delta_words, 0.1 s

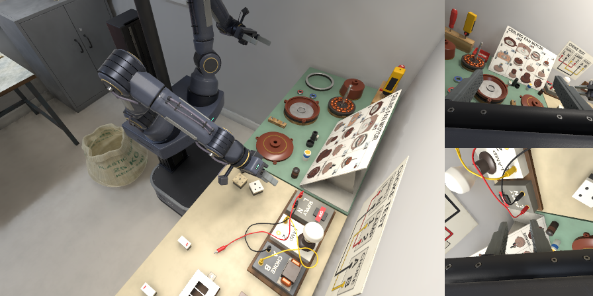R 125 704 410, 70 70 -17, -46 62 64, 34. L 154 594 1066, 72 7 -69, -61 -43 -67, 110. Base. Camera 876, -3 79 61, 100 4 0

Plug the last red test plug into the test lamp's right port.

R left 24 near 24 tipaway 8 cw 15 tipright 11 L right 0 tipaway 0 B500500500
